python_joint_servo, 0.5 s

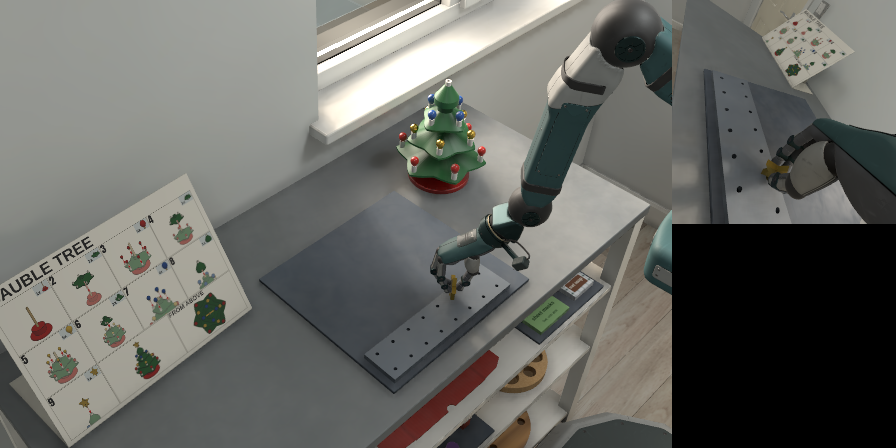R joints -36 48 125 -30 0, 430 292 53, 0 0 -100, 80 60 0, 7, tips 16 35 124, 24 57 126, 6 58 125. Torso joints 785. Camera -146 1190 1195, 52 -52 -68, -71 -71 0
arm.servo_j([-0.636, 0.832, 2.184, -0.520, -0.001])
arm.gripper.move(0.007)
arm.move_thumb(0.016, 0.035, 0.124)
arm.move_index(0.024, 0.057, 0.126)
arm.move_middle(0.006, 0.058, 0.125)
torso.move(0.785)

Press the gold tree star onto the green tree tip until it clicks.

arm.gripper.move(0.000)
arm.move_thumb(0.019, 0.067, 0.109)
arm.move_index(0.020, 0.039, 0.118)
arm.move_middle(0.005, 0.043, 0.117)
